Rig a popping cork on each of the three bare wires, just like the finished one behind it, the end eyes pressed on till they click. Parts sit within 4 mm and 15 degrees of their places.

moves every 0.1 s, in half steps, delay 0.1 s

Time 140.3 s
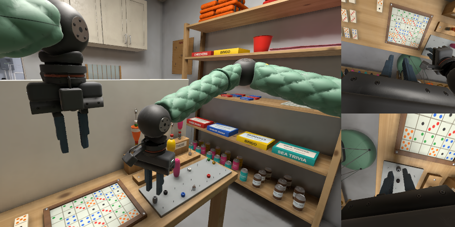C514 R490588353500600500410500543024e583498431 L453540325500600500578500563024e437501201

R503542500
R503538500
R501530499
R501518499
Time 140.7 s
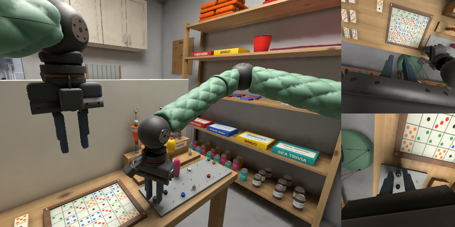C514 R490596353500600500410500543024e581503431 L453540325500600500578500563024e437501201

Re492508497
R503500500
hold
R503498500500500500476
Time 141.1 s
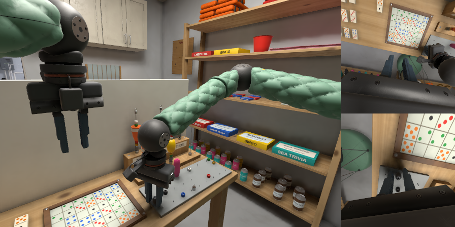C514 R490598353500600500410500543024e581503431 L453540325500600500578500563024e437501201

hold
hold
hold
hold
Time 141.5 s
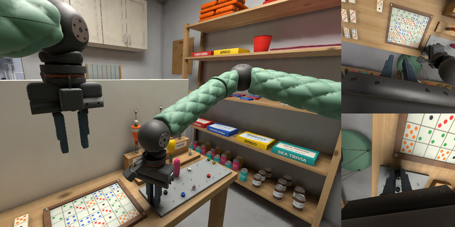C514 R490598353500600500410500543013e581503431 L453540325500600500578500563024e437501201

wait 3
R503482500
R503464500
R507448505499508501500
R509440510499518501500e515472502
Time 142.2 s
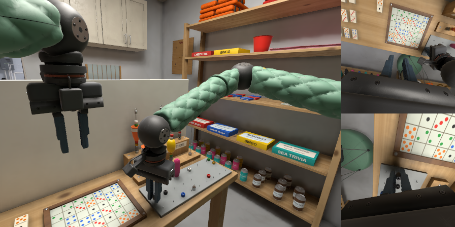C514 R490591353500600500412500547013e583501432 L453540325500600500578500563024e437501201

R513436520500528500500
R516440526500536500500
R518442532500540500500
R518446535500540500500
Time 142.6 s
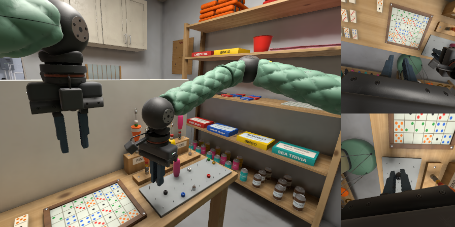C514 R493580358500600500424500565013e590493434 L453540325500600500578500563024e437501201

R519450539500540500500e529474508
R522452539500540500500e532472509
R525454542500538500500e536474510
R523456544500538500500e536478510
